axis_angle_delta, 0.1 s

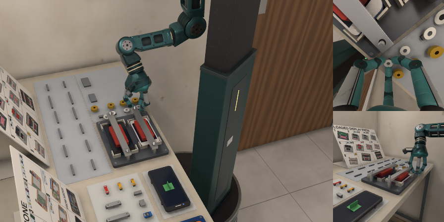R 138 208 15, 0 0 -100, 98 -22 0, 18, tips 0 -17 152, 15 9 152, -16 9 152. Base. Camera -661 1200 1030, 43 -64 -63, -82 -58 3

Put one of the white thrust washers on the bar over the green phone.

position: 0.0 0.0 1.3; gripper: 0.3; thumb: 0.0 0.2 -0.1; index: -0.3 -0.2 -0.1; middle: 0.3 -0.2 -0.1
base: 0.0 0.0 0.0
